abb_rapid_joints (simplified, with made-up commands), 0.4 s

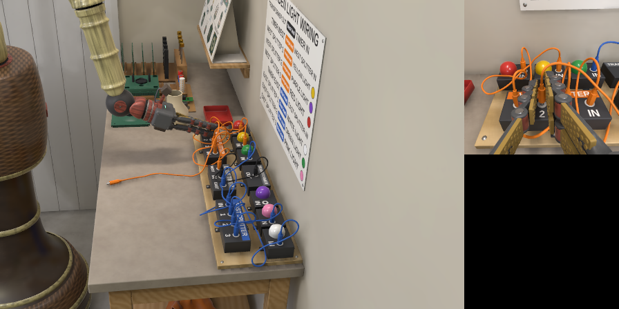R joints 37 25 69 70 151 57 6, 662 -332 86, 93 -18 -33, -19 -98 2, 11. Torso joints 293. Base. Camera 215 -1670 831, 31 80 -51, 94 -34 5
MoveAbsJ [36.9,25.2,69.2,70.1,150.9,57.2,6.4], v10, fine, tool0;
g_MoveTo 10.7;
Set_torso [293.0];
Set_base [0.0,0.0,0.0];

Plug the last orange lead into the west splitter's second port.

MoveAbsJ [37.0,25.6,69.1,70.5,150.5,55.6,6.6], v40, fine, tool0;
g_MoveTo 7.0;
Set_base [-0.1,0.0,0.0];
